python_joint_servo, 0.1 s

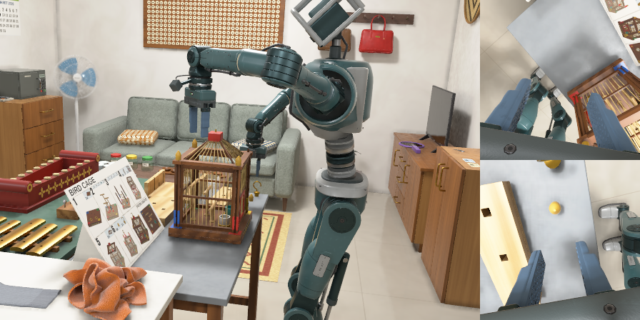R joints 78 72 -118 115 -112 57 -39, 331 -337 135, 0 0 -100, -100 0 0, 36. L joints 133 67 -124 112 -73 91 -100, 399 330 432, 0 0 -100, 64 -76 0, 64. Torso joints 491. Base. Camera 51 1658 689, 16 -96 -24, -98 -18 5
right.servo_j([1.363, 1.250, -2.055, 1.999, -1.957, 0.992, -0.687])
right.gripper.move(0.036)
left.servo_j([2.329, 1.171, -2.164, 1.952, -1.273, 1.580, -1.743])
left.gripper.move(0.064)
torso.move(0.491)
base.move(0.000, 0.000, 0.000)

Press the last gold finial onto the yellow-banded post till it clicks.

right.servo_j([1.299, 1.228, -2.068, 1.912, -1.975, 0.909, -0.721])
